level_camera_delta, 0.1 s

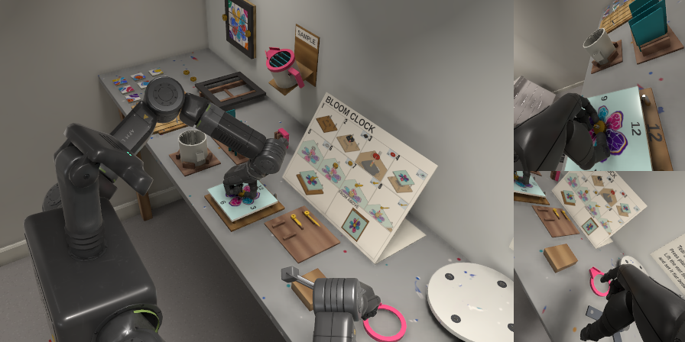R 174 846 573, 0 100 0, 56 0 83, 61, tips 15 -5 125, 15 99 125, 6 43 74, -10 41 65, -21 39 59. L -49 943 1057, 0 100 0, 86 0 -51, 8, tips 17 -29 106, 18 -63 108, 7 -43 70, -9 -40 62, -21 -39 56. Base. Camera 979, 0 63 78, 100 0 0

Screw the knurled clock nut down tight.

R500500500500500500501t500499500i500500499m500500500r500500499l500500500 L498501502500552500492t501489496i502511495m500500497r500500497l501500499 B500500500
